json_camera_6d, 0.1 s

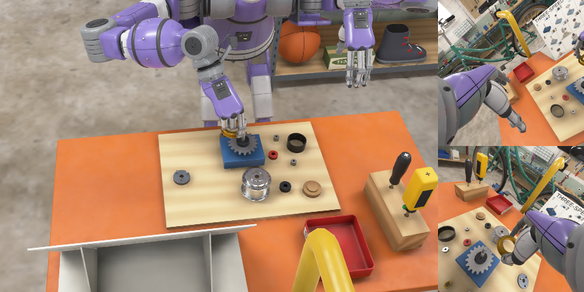R 35 -50 1304, 10 61 79, 43 69 -59, 31, tips 15 15 124, 15 77 125, 6 45 63, -10 42 57. L 300 -189 1265, -2 66 75, -10 -75 66, 96, tips 15 12 123, 21 -106 124, 4 -106 125, -13 -107 122. Camera 1119, 2 -66 -75
{"right": {"position": [0.035, -0.050, 1.304], "rotation": [0.896, -0.398, 0.196, 0.432, 0.686, -0.585], "gripper": 0.031, "thumb": [0.015, 0.015, 0.124], "index": [0.015, 0.077, 0.125], "middle": [0.006, 0.045, 0.063], "ring": [-0.010, 0.042, 0.057]}, "left": {"position": [0.300, -0.189, 1.265], "rotation": [-0.995, 0.059, -0.085, -0.100, -0.748, 0.656], "gripper": 0.096, "thumb": [0.015, 0.012, 0.123], "index": [0.021, -0.106, 0.124], "middle": [0.004, -0.106, 0.125], "ring": [-0.013, -0.107, 0.122]}}

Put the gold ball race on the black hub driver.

{"right": {"position": [0.056, -0.076, 1.321], "rotation": [0.895, -0.401, 0.194, 0.435, 0.689, -0.580], "gripper": 0.016, "thumb": [0.015, 0.024, 0.123], "index": [0.016, 0.068, 0.124], "middle": [0.007, 0.045, 0.063], "ring": [-0.010, 0.042, 0.056]}, "left": {"position": [0.300, -0.189, 1.266], "rotation": [-0.995, 0.059, -0.084, -0.100, -0.748, 0.656], "gripper": 0.096, "thumb": [0.015, 0.012, 0.123], "index": [0.021, -0.106, 0.124], "middle": [0.004, -0.106, 0.125], "ring": [-0.013, -0.107, 0.122]}}
